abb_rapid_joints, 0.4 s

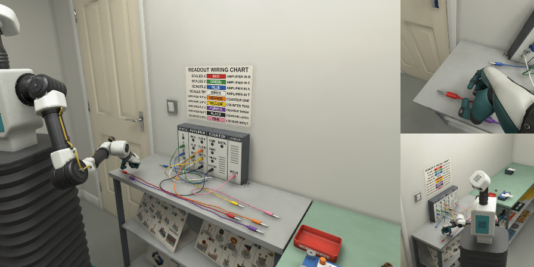R joints -24 22 119 18 -49 46, 362 -271 45, 18 44 -88, 91 -42 -2, 12, tips 18 28 106, 17 66 107, 7 43 74, -10 40 66, -21 39 59. Torso joints 421. Base. Camera -756 -966 595, 93 23 -28, 23 -97 -2
MoveAbsJ [-23.6,22.1,119.0,17.7,-49.1,45.9], vmax, fine, tool0;
g_MoveTo 11.7;
Set_thumb [17.5,28.0,106.0];
Set_index [17.4,66.0,107.5];
Set_middle [6.6,43.4,73.7];
Set_ring [-10.1,40.2,66.2];
Set_little [-21.4,39.1,59.4];
Set_torso [420.5];
Set_base [0.0,0.0,0.0];

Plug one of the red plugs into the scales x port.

MoveAbsJ [-19.2,14.5,113.4,17.6,-49.7,36.6], vmax, fine, tool0;
g_MoveTo 3.0;
Set_thumb [17.5,32.5,105.0];
Set_index [17.9,61.5,106.5];
Set_middle [6.6,43.4,72.8];
Set_ring [-10.1,40.2,65.3];
Set_little [-20.8,39.2,58.8];
